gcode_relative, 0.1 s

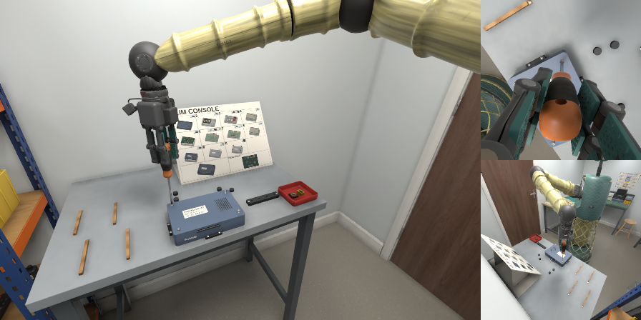R 836 -185 217, -2 0 -100, 35 -94 -1, 30. Base. Camera 329 110 472, 57 -70 -44, -77 -63 1

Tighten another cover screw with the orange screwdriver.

G91 G1 X0.0 Y0.0 Z0.0 A-0.1 B-0.5 C-11.5 S21.6
